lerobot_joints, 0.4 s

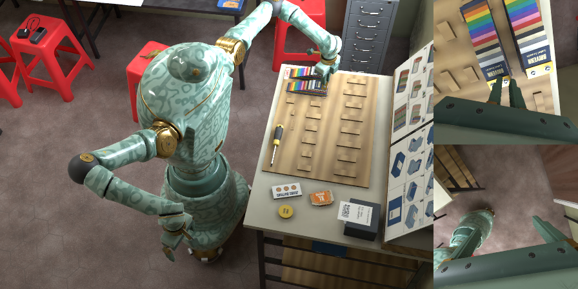R joints 36 126 -32 124 140 -84 36, 317 -474 228, 0 0 -100, 0 -100 0, 110. L joints 20 91 -23 104 114 -90 26, 394 512 74, 0 -1 -100, 27 96 -1, 16. Torso joints 258. Base. Camera 871 -901 1701, -36 45 -82, 85 51 -9
{"right_j1.pos": 35.6, "right_j2.pos": 125.8, "right_j3.pos": -32.4, "right_j4.pos": 123.8, "right_j5.pos": 140.4, "right_j6.pos": -83.5, "right_j7.pos": 35.8, "right_grip.pos": 100, "left_j1.pos": 20.1, "left_j2.pos": 91.0, "left_j3.pos": -23.3, "left_j4.pos": 104.3, "left_j5.pos": 114.4, "left_j6.pos": -90.3, "left_j7.pos": 25.5, "left_grip.pos": 14, "t1.pos": 257.7, "forward.pos": 0.0, "left.pos": 0.0, "turn_left.pos": 0.0}

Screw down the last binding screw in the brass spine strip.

{"right_j1.pos": 35.5, "right_j2.pos": 125.8, "right_j3.pos": -32.3, "right_j4.pos": 123.8, "right_j5.pos": 140.4, "right_j6.pos": -83.5, "right_j7.pos": 35.8, "right_grip.pos": 100, "left_j1.pos": 19.5, "left_j2.pos": 91.0, "left_j3.pos": -22.7, "left_j4.pos": 104.2, "left_j5.pos": 114.6, "left_j6.pos": -90.5, "left_j7.pos": 81.4, "left_grip.pos": 14, "t1.pos": 257.6, "forward.pos": 0.0, "left.pos": -0.1, "turn_left.pos": 0.0}
